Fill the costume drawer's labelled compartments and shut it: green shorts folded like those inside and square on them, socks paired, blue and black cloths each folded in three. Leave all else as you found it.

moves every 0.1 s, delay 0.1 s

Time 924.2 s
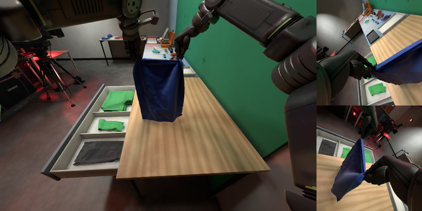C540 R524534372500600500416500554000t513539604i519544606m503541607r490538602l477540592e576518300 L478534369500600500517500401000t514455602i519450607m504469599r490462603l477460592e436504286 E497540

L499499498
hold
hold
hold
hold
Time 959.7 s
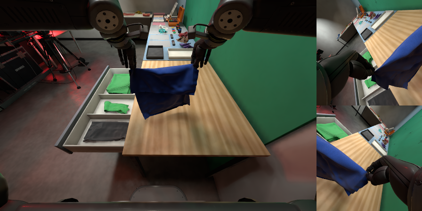C548 R536550347501600500499500600000t514545599i519552606m505539602r489541602l477542592e598508279 L476550346500600500501500400000t512463604i519456606m504462604r489462603l477460592e411504281 E500548

hold
hold
hold
hold
hold
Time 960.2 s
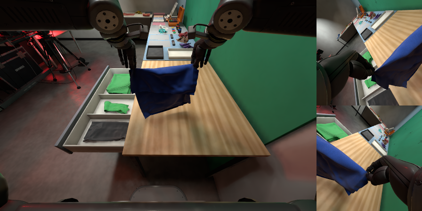C548 R536550347501600500499500600000t514545599i519552606m505539602r489541602l477542592e598508279 L476550346500600500501500400000t512463604i519456606m504462604r489462603l477460592e411504281 E500548

hold
hold
hold
hold
hold
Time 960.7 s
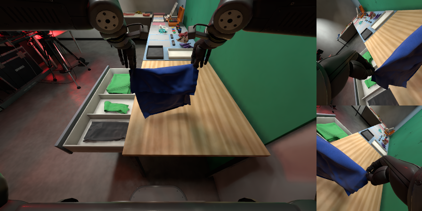C548 R536550347501600500499500600000t514545599i519552606m505539602r489541602l477542592e598508279 L476550346500600500501500400000t512463604i519456606m504462604r489462603l477460592e411504281 E500548

hold
hold
hold
hold
hold
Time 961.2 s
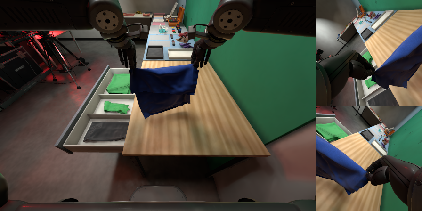C548 R536550347501600500499500600000t514545599i519552606m505539602r489541602l477542592e598508279 L476550346500600500501500400000t512463604i519456606m504462604r489462603l477460592e411504281 E500548

hold
R499503509501500500500 L500499509502500500500
R499507519503500500500 L500498519503500500500
R498510526504500500500 L500498527504500500500
R498510528505500501500 L500498528504500500500
R498510527505500501500e490505513 L500498527505500500500
R499509526505500500500 L500497526505500500500
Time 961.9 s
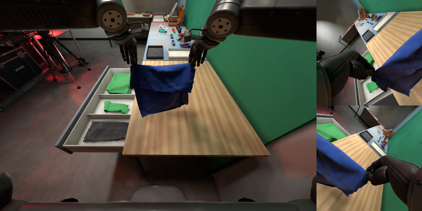C548 R535553355500600504499496600000t514545599i519552606m505539602r489541602l477542592e596510283 L476550355500600504501504400000t512463604i519456606m504462604r489462603l477460592e414505284 E500548

R499509526505500500500 L500497527505500500500
R499509527505500500500 L499498527505500500500e512504511
R499510527505501500500 L500500527505500500500e512504510
R498510526505501500500 L500501526506500500500
R498509525506500500500 L500502525506500500500i496524487
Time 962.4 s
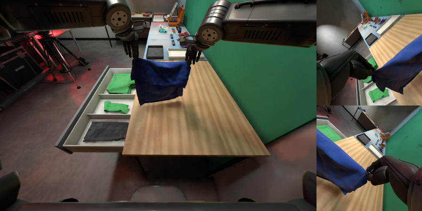C548 R534558368500599511499489599000t514545599i519552606m505539602r489541602l477542592e591512289 L476549368500599510501510401000t512463604i519457606m504462604r489462603l477460592e418507289 E500548

R498509525506500500500 L499503525506500500500
R499510525506500500500 L499503525506500500500
R499510525506500500500e489509512 L500503525506500500500
R499510525506500500500e488509512 L500503525506499500500
R499510523506500500500e488509512 L500503523506500500500
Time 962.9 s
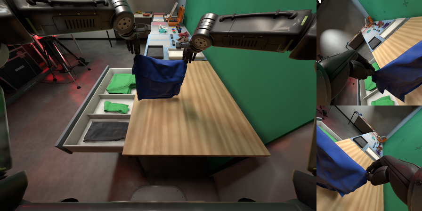C548 R534563381500598519499481598000t514545599i519552606m505539602r489541602l477542592e587516295 L475551380500598519501519402000t512462604i519457606m504462605r489462603l477460592e423511294 E500548

R499512514 L500508514
R499515504 L499513504503500500500
R499516497 L500516497
R500516494 L500517494
R500515488 L500515488499500499500e496501499
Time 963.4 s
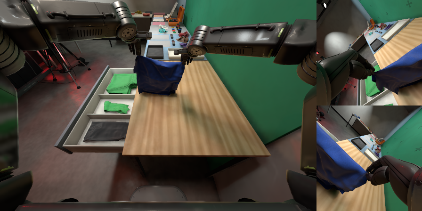C548 R533569387500597524499476597000t514545599i519552606m505539602r489541602l477542592e584520298 L475555386499597524501524403000t512462604i519457606m504462605r489462603l477460592e424514296 E500548

R500514481498500500500 L499514481497500499500
R500512476497500500500 L500512475496500500500
R500511474496500500500 L500512473496500500500
R500512474496500500500e507498495 L500511474496500500500
R500513474496500500500 L500512475496500500500
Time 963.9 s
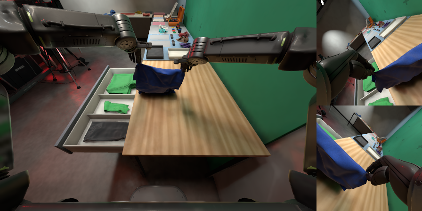C548 R533576379500598521499479598000t514545599i519552606m505539602r489541602l477542592e589521296 L476562379500598521501521402000t512462604i519457606m504462605r489462603l477460592e420513294 E500548

R500513474496500500500 L499513475496500500500
R500512476 L499514476
R500509483498500500500 L500509483498500500500e497498497
L500504491
R500501497
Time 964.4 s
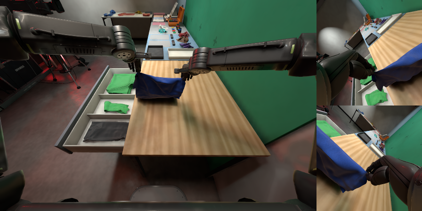C548 R533581369500599517499483599000t514545599i519552606m505539602r489541602l477542592e592521294 L475568368500599516501516401000t513462604i519457606m504462604r489462603l477460592e416513292 E500548

hold
hold
hold
R500504490499500500500 L500505490499500500500
R500510481498500500500 L500511481498500500500
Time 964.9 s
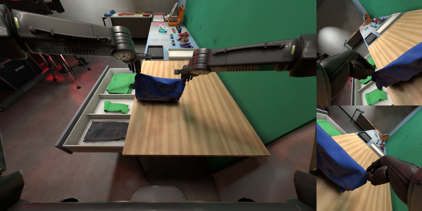C548 R533582368500599516499484599000t514545599i519552606m505539602r489541602l477542592e593521294 L476568368500599516501516401000t513462604i519457606m504462604r489462603l477460592e416512292 E500548

R500514475497500500500 L500514475497500500500
R500515474497500500500e506502497 L500515474
R500515474497500500500e505501497 L500515474497500500500
R500515475497500500500e505502497 L500516474497500500500
R500515475497500500500 L500515474497500500500
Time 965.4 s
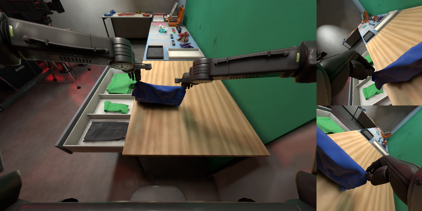C548 R534588358500599512499488599000t514545599i519552606m505539602r489541602l477542592e596522292 L476575358500599513501513401000t513462604i519457606m504462604r489462603l477460592e413513290 E500548

R500515474497500500500e508510499 L500515474497500500500
R500515474497500500500e512515499 L500515475497500500500
R500515475497500500500 L500516475497500500500
R501516476497500500500 L500519475496500500500
R501517476497500500500 L500521476496500500500e499504502
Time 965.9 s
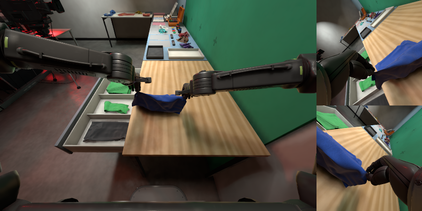C548 R534595347500600508499492600000t514545599i519552606m505539602r489541602l477542592e600526291 L476582347500600508501508400000t513462604i519457606m504462604r489462603l477460592e411514289 E500548

R501518476496500500500 L499523476496500500500e500504503
R501519476496500500500 L500523476497500500500
R501519476496500500500 L500524476497500500500
R501520476497500500500 L500524477497500500500
R500519477497500500500 L499524477496500500500
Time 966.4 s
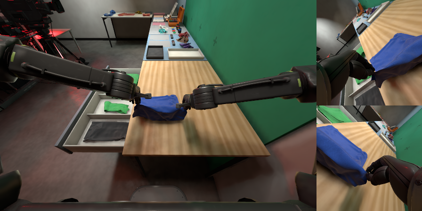C548 R534604336500600503499497600000t514545599i519552606m505539602r489541602l477542592e602530291 L476592336500600503501503400000t513462604i519457606m504462604r489462603l477460592e410517291 E500548

R500519476496500500500 L500524476496500500500
R501519476496500500500 L500524476496500500500e503509507
R501519477496500500500e499508503 L500524477497500500500
R501517482 L500526481497500500500
R501515486498500500500 L500527486
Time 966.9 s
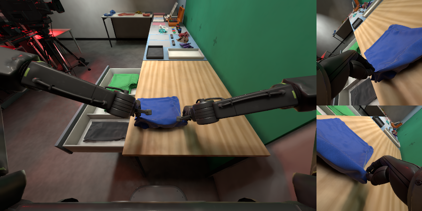C548 R535612327500600498499502600000t514545599i519552606m505539602r489541602l477542592e603535292 L476603326500600498501498400000t513462603i519457606m504462604r489462603l477460592e411521294 E500548

R501515489498500500500 L500529489498501500500
R501514490498500500500 L500529490498501500500
R501514490498500500500 L500529490498500500500
R501513491 L500527491498500500500e506518509
R501509493499500500500 L500519493e507511507
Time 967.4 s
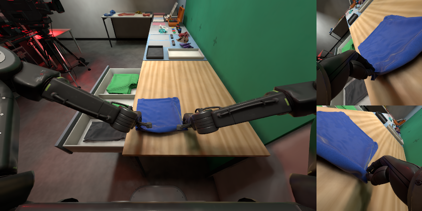C548 R535619321500600494499506600000t514545599i519552606m505539602r489541602l477542592e603539293 L476616321500600494501494400000t513462603i519457606m504462605r489462603l477460592e413530299 E500548

Le503505503
hold
hold
hold
Rt504522485 Lt506466477
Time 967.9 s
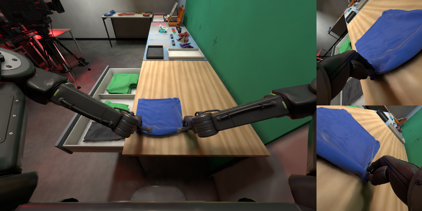C548 R536622319500600493499507600000t514545599i519552606m505539602r489541602l477542592e603541294 L476622319500600493501493400000t513462603i519457606m504462605r489462603l477460592e414533301 E500548

Rt502512493i498481492m499502500r500505501l499505501 Lt504477486i498514493m500502497r499494500l499496501
Rt499490503i498497498m499513503r500510501l499512501 Lt501500498i499496499m499489501r499486501l498485501
Rt498474505i498508499m500520503r499519501l500520500 Lt501523503i500484501m500482502r499477501l499481500
Rt498470505i496511499m500516502r500514500l501515499 Lt502525503i501483501m499481501r501485500l500481499
Rt499476503i498511500m500512501r501508499 Li500486500m500485501r502493499l501490499
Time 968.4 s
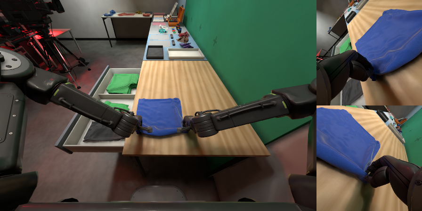C548 R536622319500600493499507600012t513530603i519555605m504554605r489555603l476557593e603541294 L476622319500600493501493400006t512468603i517449605m503449605r488444604l476444593e414533301 E500548

Rt500491501i499505500r501505499l501504499 Lr501496499l501495499
Rt500499500i500501500
hold
Ll500499500
Ri500499500
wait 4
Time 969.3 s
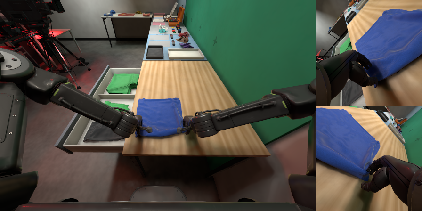C548 R536622319500600493499507600033t512517604i517562605m504562605r490562602l477564591e603541294 L476622319500600493501493400032t513483604i517438605m503438606r489438602l477436592e414533301 E500548

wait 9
R500493501 L499493501
R500486502 L499487503501500500500
R500481503501500500500e500486496 L499482504
R500480503 L499481503
R500480504 L499481503501500500500
R500481506501500500500 L499482506
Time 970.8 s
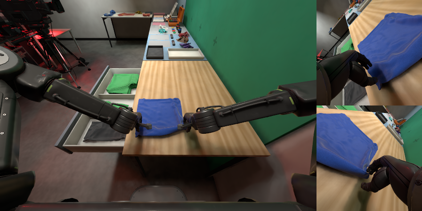C548 R536617320500600494499506600033t512517604i517562605m504562605r490562602l477564591e604537292 L476617320500600494501494400032t513483604i517438605m503438606r489438602l477436592e412529299 E500548

R502486520502501500500 L499487520502499500500e500491496
R505492536502502500500 L500493536502497500500e501502501
R506497547502503499500 L500497547502497500500e501512505
R507498550502504499500e495510508 L499498550502496500500
R506498550503504500500e494511509 L499498550503496500500
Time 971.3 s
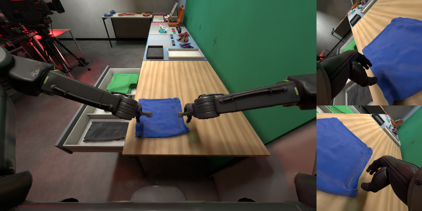C548 R537611332500600496501504600033t512517604i517562605m504562605r490562602l477564591e603534292 L476611332500600496503496400032t513483604i517438605m503438606r489438602l477436592e412528298 E500548

R507497549503504500500 L499497550503496500500
R507497549503503500500 L500497550503497500500
R507498547503503500500 L500497547503497500500
R504498532 L499499532
R502499515 L499499515
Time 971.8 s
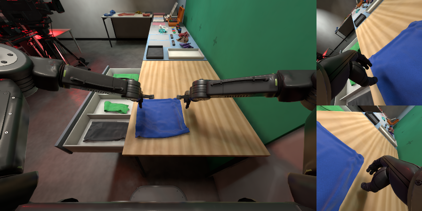C548 R540610355500600499507501600033t512517604i517562605m504562605r490562602l477564591e599537296 L475610355500600499509499400032t513483604i517438605m503438606r489438602l477436592e416531301 E500548

hold
L500499499
hold
R499500497 L500501497
R496502485499498500500 L501502483499501500500e500498499
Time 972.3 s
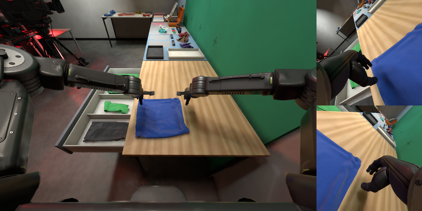C548 R540610359500600500507500600033t512517604i517562605m504562605r490562602l477564591e598538297 L475610359500600500510500400032t513483604i517438605m503438606r489438602l477436592e417532302 E500548

R493504471498495500500e505498496 L503504468498501500500e497497497
R491506461497494500500e507498494 L504505457497502500500e494496496
R491506458497493500500e507499494 L504506454497502500500e494498497
R491507459496494500500 L504506454496502500500e495499497
R491507460496493500500 L504507455496502500500e496500498
